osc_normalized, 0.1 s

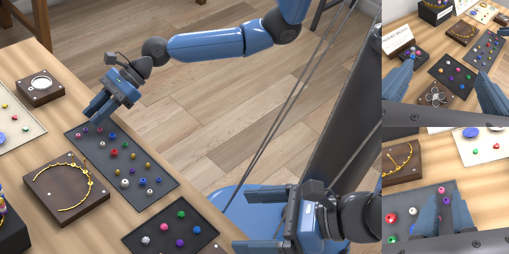R 553 -303 42, 82 11 -56, 14 -99 0, 23. L 492 190 222, 57 -63 -53, -74 -67 0, 94. Base. Camera 858 444 861, -44 -54 -72, -84 53 12

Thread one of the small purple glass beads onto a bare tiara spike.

[0.000, 0.000, 0.000, 0.000, 0.000, 0.000, 0.52, 0.000, 0.000, 0.000, 0.000, 0.000, 0.000, -1.00, 0.000, 0.000, 0.000]
